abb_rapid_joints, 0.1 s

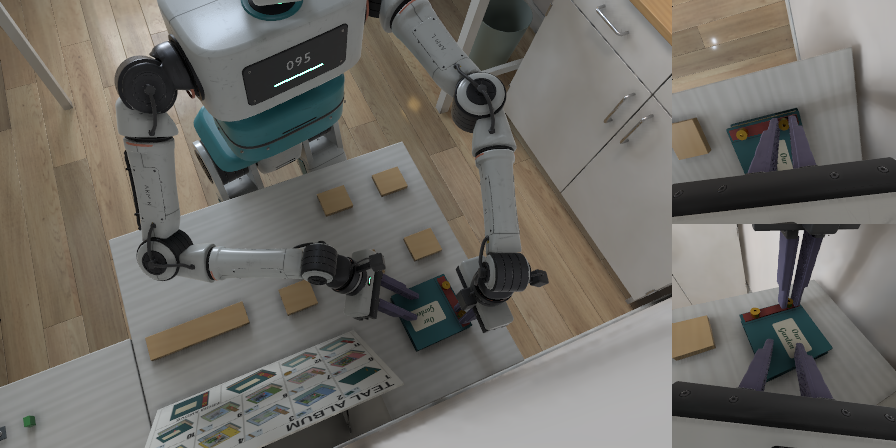R joints 37 24 -53 99 -140 54 5, 549 20 38, 50 57 -66, 75 -66 0, 35. L joints 86 3 -105 35 -80 79 106, 622 104 42, 0 0 -100, 96 -26 0, 16. Torso joints 336. Base. Camera 681 -284 1024, -34 25 -90, 54 84 3
T_ROB_R: MoveAbsJ [37.1,24.5,-52.8,99.3,-139.9,53.7,5.2], vmax, fine, tool0;
T_ROB_R: g_MoveTo 34.7;
T_ROB_L: MoveAbsJ [86.4,3.4,-104.5,35.3,-80.3,78.6,106.1], vmax, fine, tool0;
T_ROB_L: g_MoveTo 15.9;
Set_torso [336.0];
Set_base [0.0,0.0,0.0];

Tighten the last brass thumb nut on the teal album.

T_ROB_R: MoveAbsJ [37.0,24.3,-53.1,98.7,-139.9,54.1,5.2], vmax, fine, tool0;
T_ROB_L: MoveAbsJ [86.2,3.7,-103.6,35.7,-81.2,78.8,77.3], vmax, fine, tool0;
T_ROB_L: g_MoveTo 0.0;
